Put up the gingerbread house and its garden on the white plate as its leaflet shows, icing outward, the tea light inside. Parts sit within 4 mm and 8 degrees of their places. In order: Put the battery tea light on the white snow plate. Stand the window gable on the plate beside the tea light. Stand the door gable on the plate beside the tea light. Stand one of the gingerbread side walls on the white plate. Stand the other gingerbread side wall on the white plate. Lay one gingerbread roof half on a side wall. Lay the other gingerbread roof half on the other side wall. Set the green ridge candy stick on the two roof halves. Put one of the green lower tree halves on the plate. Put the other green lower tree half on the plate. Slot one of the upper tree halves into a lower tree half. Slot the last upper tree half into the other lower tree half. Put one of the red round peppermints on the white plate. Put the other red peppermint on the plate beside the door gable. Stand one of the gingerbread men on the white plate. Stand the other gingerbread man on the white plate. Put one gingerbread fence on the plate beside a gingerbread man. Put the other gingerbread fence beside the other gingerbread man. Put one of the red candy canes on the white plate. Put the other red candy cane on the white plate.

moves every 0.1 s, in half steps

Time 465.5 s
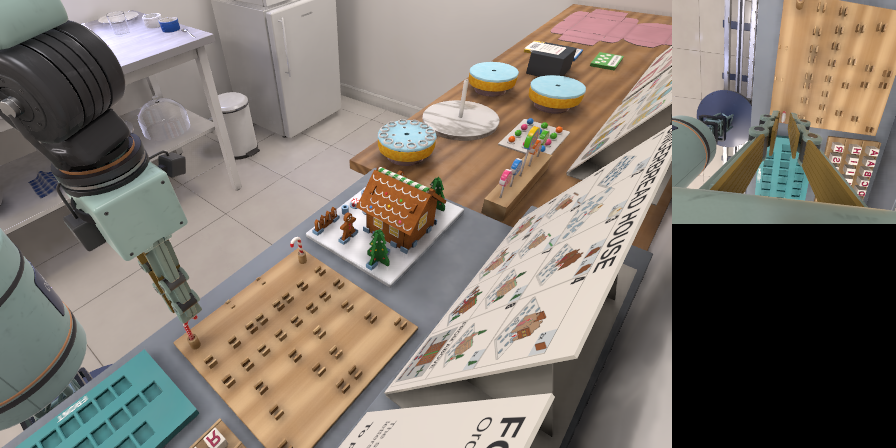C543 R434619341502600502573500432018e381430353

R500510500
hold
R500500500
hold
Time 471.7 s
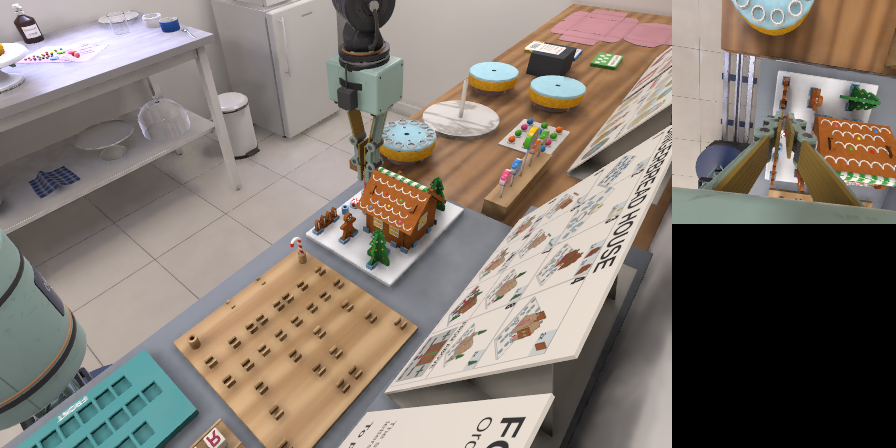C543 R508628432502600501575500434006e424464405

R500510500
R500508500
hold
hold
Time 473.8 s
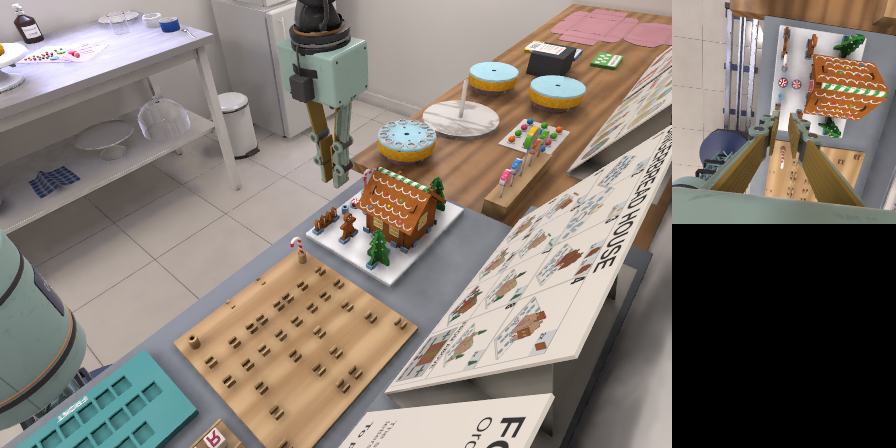C543 R490611406502600502574500433018e406445390

R425508397496502504500
R428516402
R434524410496502504500
R450530431
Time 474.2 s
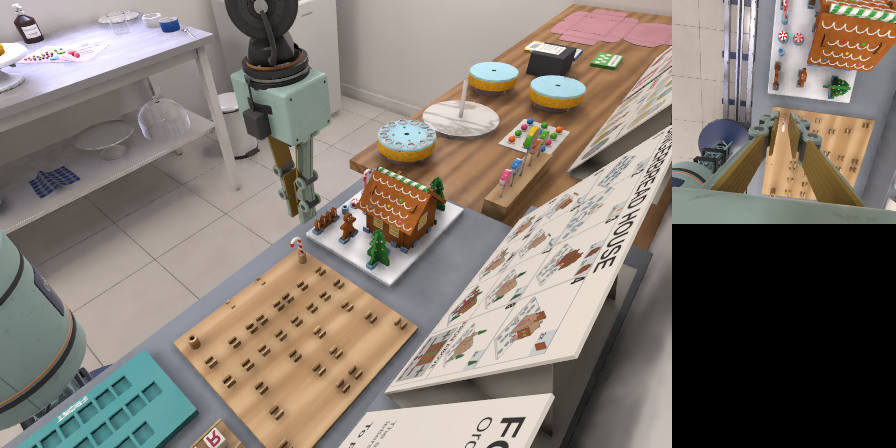C543 R477614388502600501573500432018e400440380

R468532458
R487528482
R497520495
R500510500
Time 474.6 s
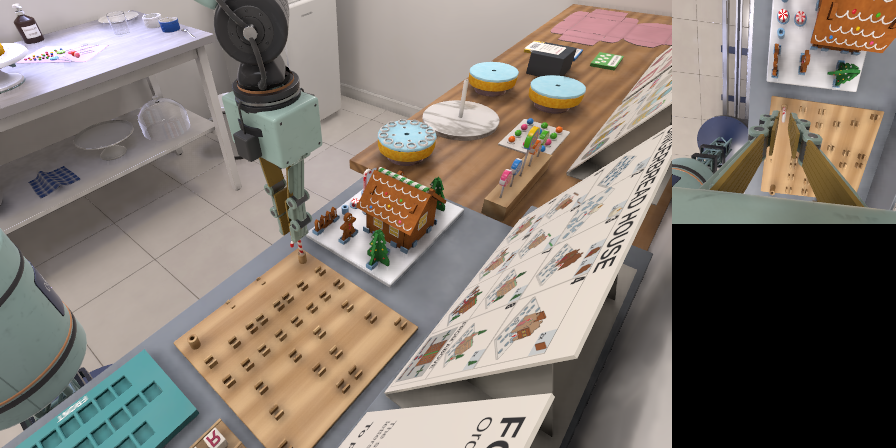C543 R473620382501600500573500432018e402441377

hold
hold
hold
R500510500
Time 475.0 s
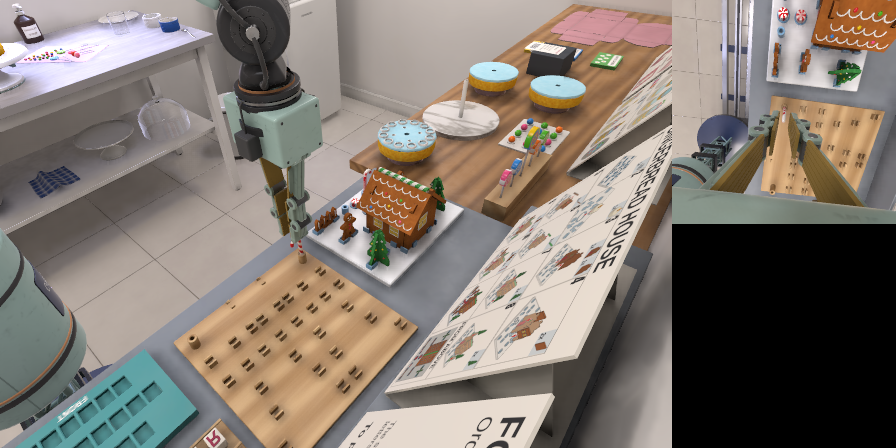C543 R473620382500600500573500432018e402441377

R500520500
R500534500
R500542500
R500538500
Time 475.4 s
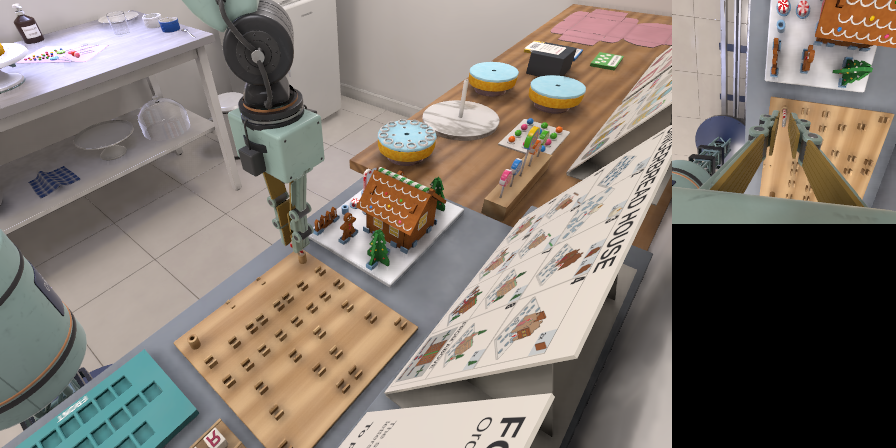C543 R473628382500600500573500432018e407444378

R500526500
R500510500
hold
hold
R500500500500500500489
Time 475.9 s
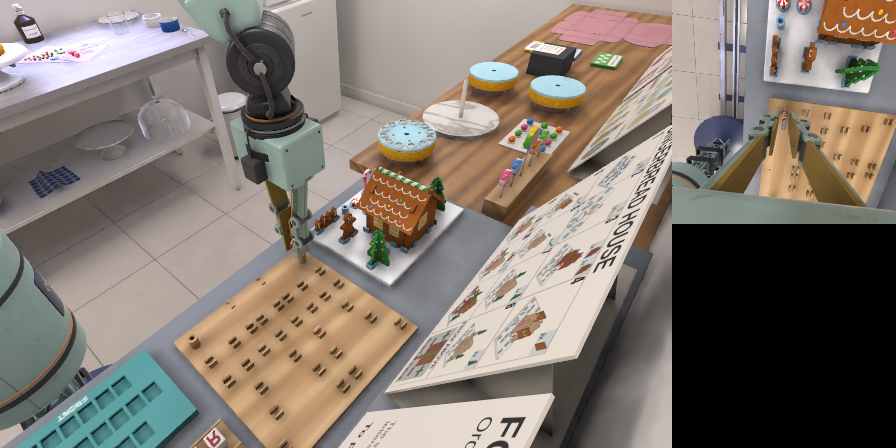C543 R473630382500600500573500432018e409446378

R500500500
hold
hold
hold
hold
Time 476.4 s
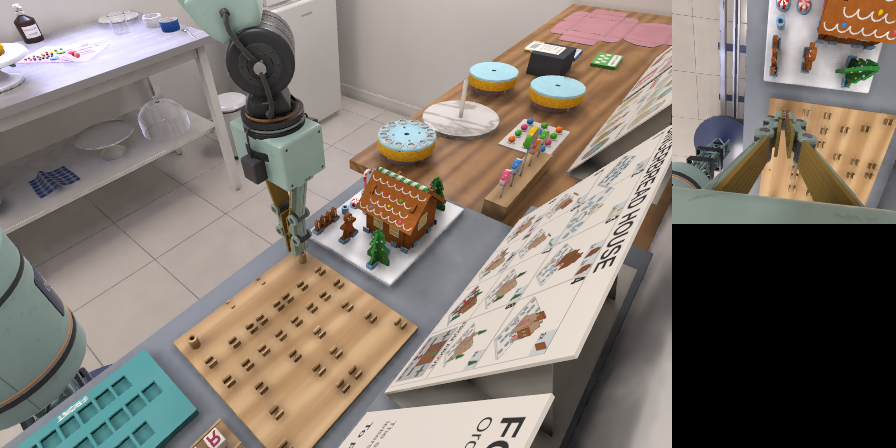C543 R473630383500600500573500432006e409446378

R500488500
R500476500
R500460500
R501450502
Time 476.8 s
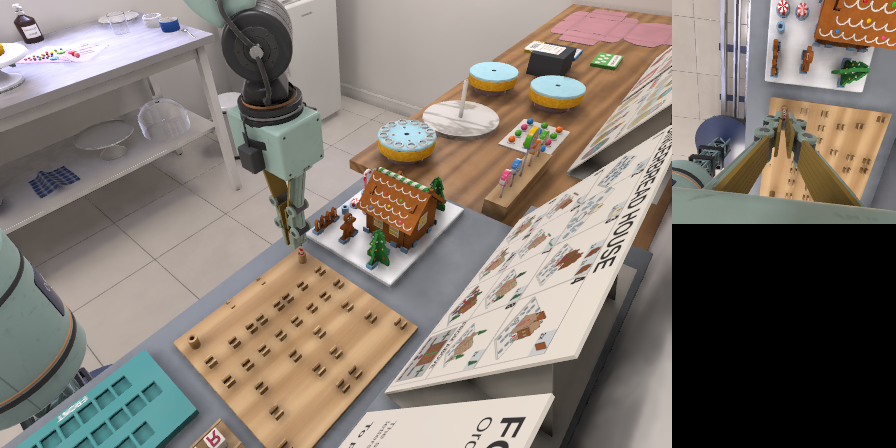C543 R473624383500600500573500432006e406444378

R508448512
R519454529
R537468555499498503500
R550478578
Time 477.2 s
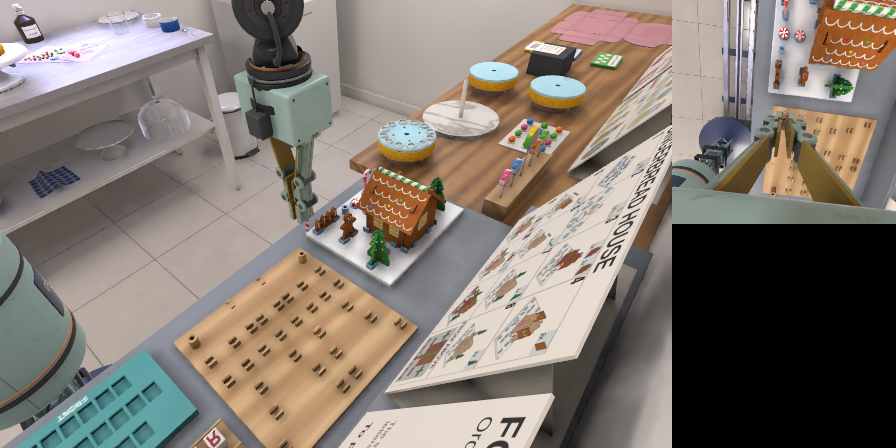C543 R478615391500600499574500432006e401441381

R560494593
R561506595500498500500
R559518591500496500500
R554528580
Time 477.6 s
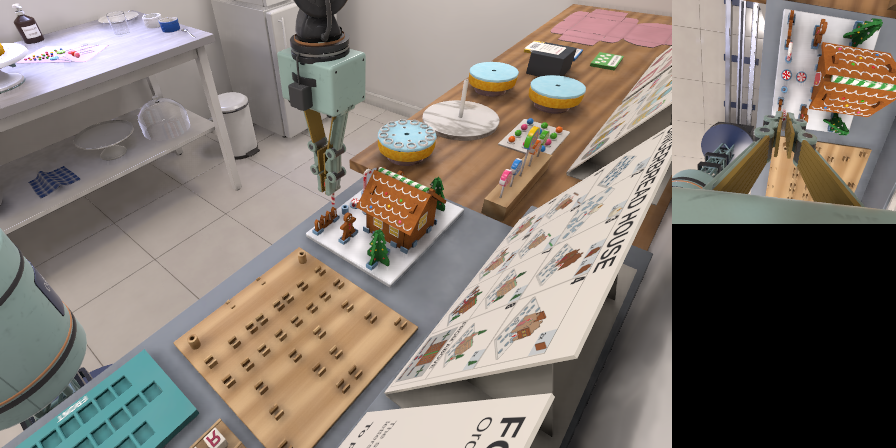C543 R490616410498600497575500433006e409447392

R538536557
R522536534
R509528513
R502518504
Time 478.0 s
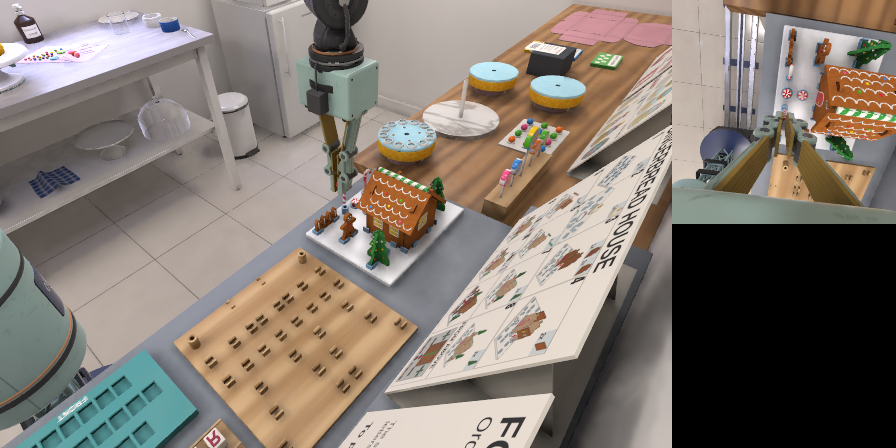C543 R494623416498600498575500434006e416454398

R500510500
hold
hold
hold
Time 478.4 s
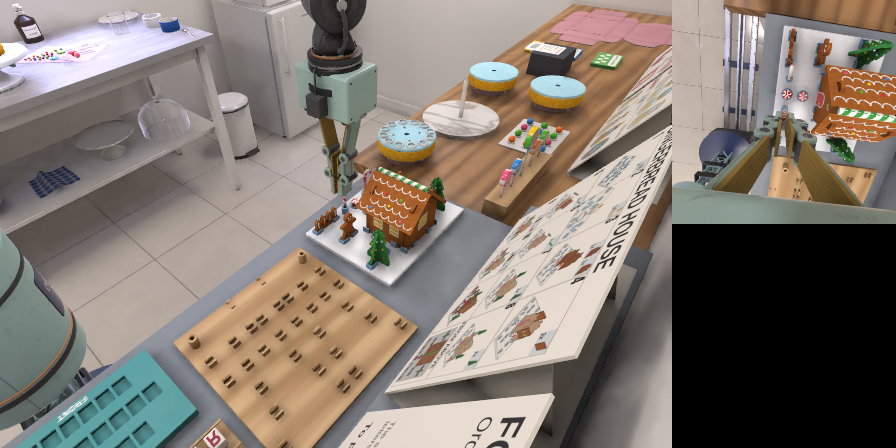C543 R494624416499600499575500434006e416454397

hold
R500504500
R500508500
R500512500
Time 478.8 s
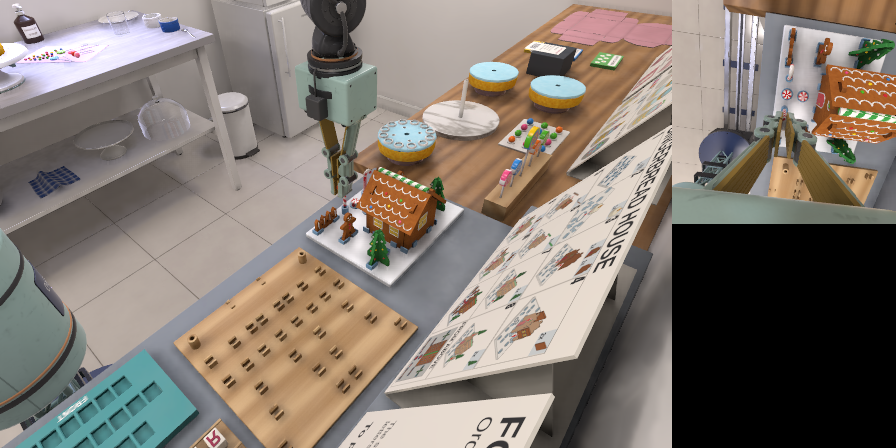C543 R494625416499600499575500434006e416454397

R500512500
R500510500
R500510500
R500510500
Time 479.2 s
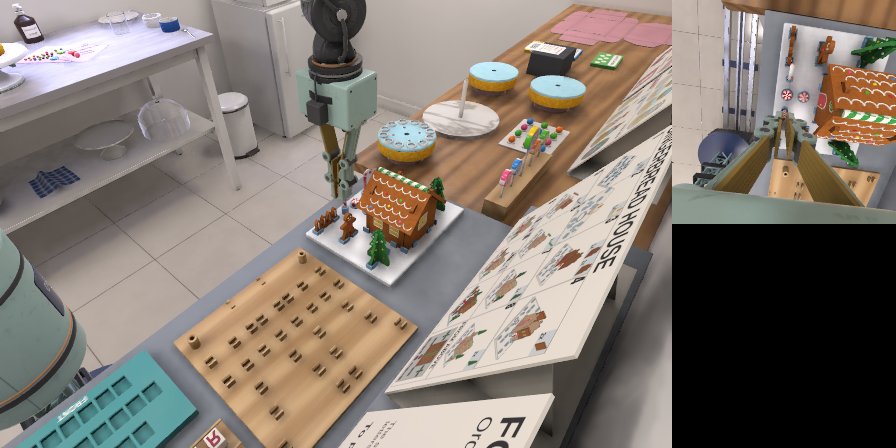C543 R494627416499600499575500434006e417456398

R500512500
R500512500
R500510500
R500506500
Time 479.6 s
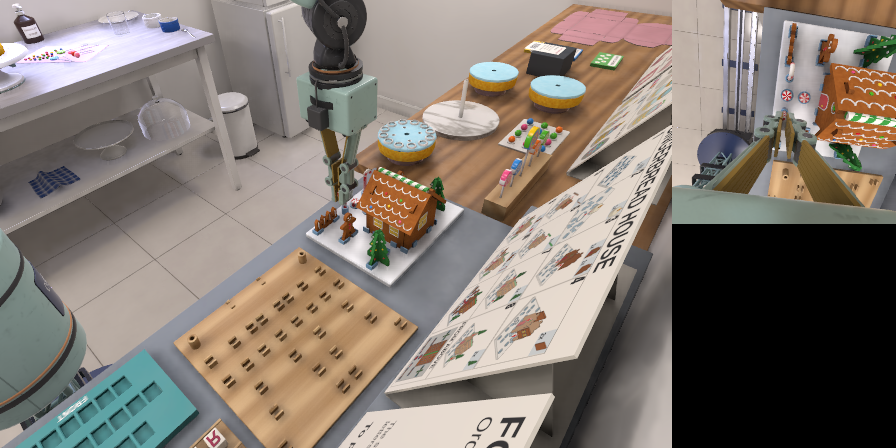C543 R494629416499600499575500434006e419457398

hold
hold
R500500500500500500512
hold
hold
